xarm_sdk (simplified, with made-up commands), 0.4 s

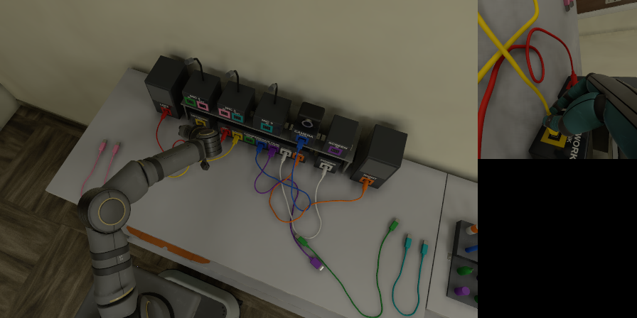R 616 113 34, 56 0 -83, 0 100 0, 0, tips 14 31 104, 14 46 105, 5 37 54. Base. Camera 164 -233 1000, 39 17 -91, 37 -93 -1
arm.set_servo_cartesian([615.5, 112.8, 34.1, 179.9, 34.1, 179.8])
arm.set_gripper_position(0)
arm.move_thumb(13.9, 31.4, 104.3)
arm.move_index(14.4, 45.7, 105.4)
arm.move_middle(5.3, 37.0, 54.1)
base.move(0.0, 0.0, 0.0)

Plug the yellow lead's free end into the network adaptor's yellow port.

arm.set_servo_cartesian([627.5, 110.9, 33.8, 179.8, 34.3, 179.7])
arm.set_gripper_position(6)
arm.move_thumb(14.4, 45.2, 99.5)
arm.move_index(16.3, 32.3, 99.5)
arm.move_middle(5.2, 37.5, 52.9)
